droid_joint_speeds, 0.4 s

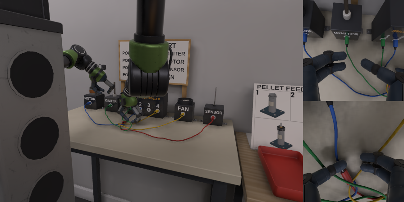R joints -29 6 85 28 -65 119, 480 33 2, 10 -7 -99, -15 -99 6, 24, tips 0 -21 129, 12 20 131, -12 20 131. L joints 10 -7 114 46 -86 73, 520 199 126, 52 -3 -86, -3 -100 2, 26, tips 0 22 130, 12 -21 131, -12 -21 130. Torso joints 691. Base. Camera -303 -366 312, 91 34 -22, 35 -93 2

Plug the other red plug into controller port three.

[0.01, 0.00, 0.10, -0.02, -0.09, 0.04, 0.79, 0.000, 0.000, 0.000, 0.000, 0.000, 0.000, 0.000, 0.000, 0.000, 0.00, 0.00, 0.00, 0.00, 0.00, 0.00, 0.79, 0.000, 0.000, 0.000, 0.000, 0.000, 0.000, 0.000, 0.000, 0.000, 0.000, 0.000, 0.000, 0.000]
